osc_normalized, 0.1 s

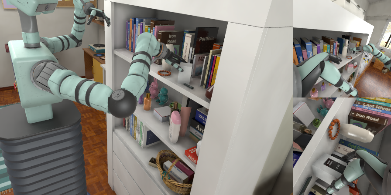R 528 -373 377, 60 -62 -50, 72 70 0, 81, tips 13 -10 103, 18 89 104, 3 90 105. L 323 75 497, -33 -73 -60, -90 44 -4, 81, tips 13 10 103, 18 -89 104, 3 -89 105. Camera -98 -1034 658, 50 74 -44, 84 -54 6

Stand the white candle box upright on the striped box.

[0.000, 0.000, 0.000, 0.000, 0.000, 0.000, -1.00, 0.000, 0.000, 0.000, 0.000, 0.000, 0.000, 0.000, 0.000, 0.000, 0.000, 0.000, 0.000, 0.000, 0.000, 0.000, -1.00, 0.000, 0.000, 0.000, 0.000, 0.000, 0.000, 0.000, 0.000, 0.000]
